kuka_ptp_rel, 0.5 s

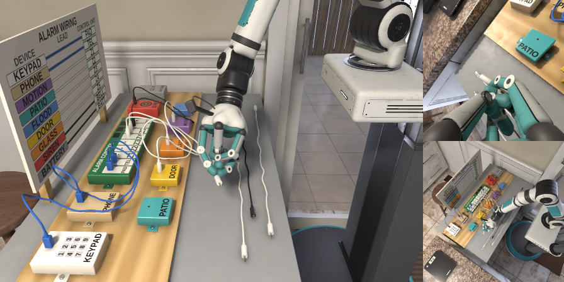R joints -23 29 126 97 34 40, 479 332 956, 16 67 -73, -22 -69 -69, 17, tips 0 32 88, 4 -4 142, -5 -9 126, -6 3 142, 18 5 103. Torso joints 734. Base. Camera 459 944 1377, 4 -87 -49, -100 -4 -1

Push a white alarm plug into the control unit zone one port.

PTP_REL {A1 7.59, A2 -7.16, A3 0.04, A4 0.91, A5 2.57, A6 -40.75}
GRIP(22.2)
